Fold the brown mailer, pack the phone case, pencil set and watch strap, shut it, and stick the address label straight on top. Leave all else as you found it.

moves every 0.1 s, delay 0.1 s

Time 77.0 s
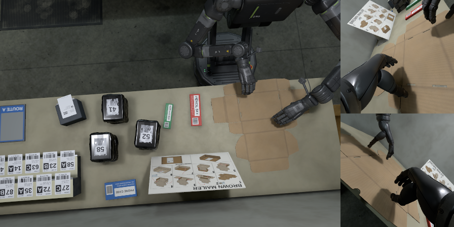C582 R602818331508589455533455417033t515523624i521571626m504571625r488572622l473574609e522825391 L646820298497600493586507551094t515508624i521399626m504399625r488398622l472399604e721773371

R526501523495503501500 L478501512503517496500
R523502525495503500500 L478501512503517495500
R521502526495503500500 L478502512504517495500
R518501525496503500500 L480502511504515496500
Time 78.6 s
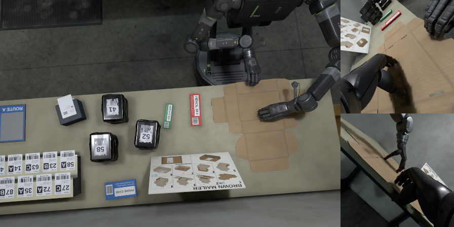C582 R613831345506582443530444423033t515523624i521571626m504571625r488572622l473574609e529833403 L633829302502600500598498519093t515508624i521399626m505401624r488398622l472399604e706777362

R501499488 Lm498496502
R501498489t500501500i500498500m500498500r500498500l500498500
R500491492t500504499i500497499m500499500 Lm498496503
R499483494t500502500i500497500m500499500r500498500e504497488 Lm498495503
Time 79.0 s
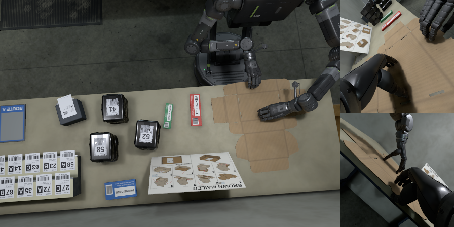C582 R613830341506582443529444422032t515523624i521570626m504570625r488571622l473573609e530833400 L634829302501600499598499519093t515508624i521399626m505400624r488398622l472399604e707777363

R497478491502500500500t499500500i500496500m500496500r500495500l500495500 L501513501
R495478485504500500500t499500500r500496500
R494477478506500500500t499509499m500499500r500495500l500495500 Lm498495502
R494478472507500501500t501528493i500491497m500498498l500497500
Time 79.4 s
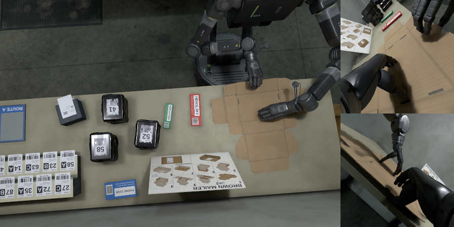C582 R612822338506584447530447420035t516516625i521566625m504567625r488566622l473568609e532831395 L634829302500600499598500520095t515508624i521398626m503398625r488398622l472399604e707777363

R495481467507500501500t503545485i499483494m500493497
R497486463507500501500t504546480i499482493m500491497e508486470
R500494462507500500500t503527487i500491496m500495498e507487474 Lm502499502
R501500464506500500500t497485505i501511503m500505503r500502500l500502500e506489480
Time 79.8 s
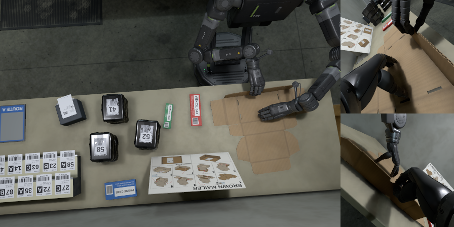C582 R611816325504590456531457415000t518543619i520557622m504559622r488564622l473566609e536827383 L634828302500600498598500520096t515508624i521398625m501396625r488398622l472399604e707777363

R501506469504500500500t497481506i501510503 L500515503503501494500i500501500m503500502
R501509475503500500500t496481505i501511503
R500514482t497488503i500503501 Lm504503502
R499513488502500500500i500498500 Lm504503502
